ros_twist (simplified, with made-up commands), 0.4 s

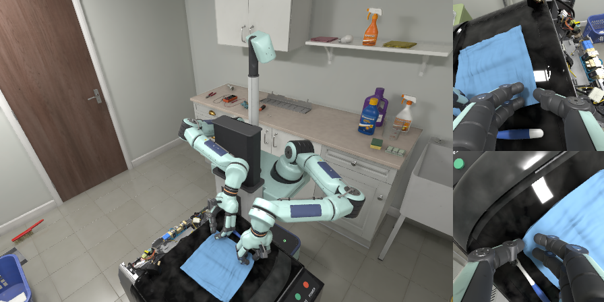R -484 -344 979, -3 18 -98, -80 59 13, 15, tips 0 -19 177, 15 19 177, -15 18 178. L -501 -176 1010, -51 0 -86, 6 100 -4, 16, tips 0 20 176, 15 -18 178, -15 -18 178. Camera -961 -733 1869, 59 60 -54, 69 -73 -6

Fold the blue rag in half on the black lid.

right_twist: {linear: {x: -0.012, y: 0.008, z: 0.002}, angular: {x: 0.00, y: 0.00, z: 0.00}}
right_gripper: {position: 0.001}
right_thumb: {thumb_x: 0.000, thumb_y: 0.015, thumb_z: 0.000}
right_index: {index_x: 0.000, index_y: -0.016, index_z: 0.001}
right_middle: {middle_x: 0.000, middle_y: -0.013, middle_z: 0.000}
left_twist: {linear: {x: 0.003, y: -0.010, z: -0.004}, angular: {x: -0.16, y: 0.00, z: -0.28}}
left_gripper: {position: 0.003}
left_thumb: {thumb_x: 0.000, thumb_y: -0.012, thumb_z: 0.000}
left_index: {index_x: 0.000, index_y: 0.014, index_z: 0.000}
left_middle: {middle_x: 0.000, middle_y: 0.013, middle_z: 0.000}
